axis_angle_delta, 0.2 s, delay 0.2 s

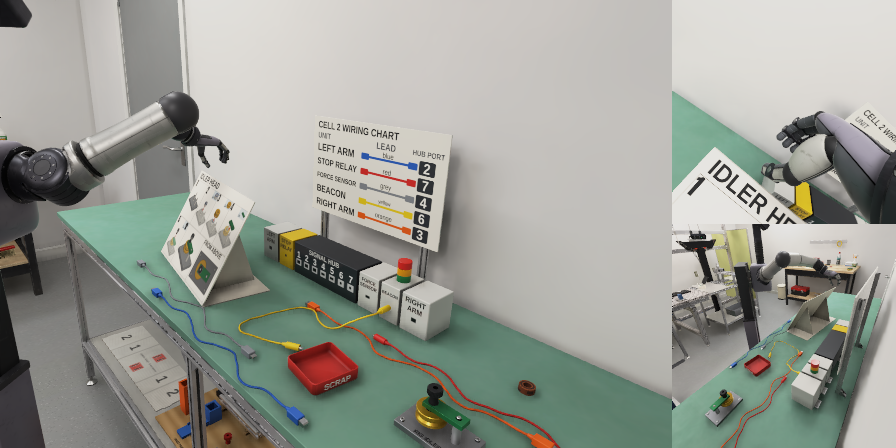R 582 -302 305, 37 -8 -92, 64 -70 32, 35, tips 12 16 105, 18 63 105, 3 63 106, -11 64 102. Base. Camera -777 -834 585, 94 9 -32, 11 -99 4

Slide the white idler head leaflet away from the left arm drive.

position: -1.5 -0.6 0.4; rotation: 0.61 0.77 -0.17 9.6; gripper: 3.5; thumb: 0.0 0.0 0.0; ring: 0.0 -0.1 0.0
base: 0.0 0.0 0.0
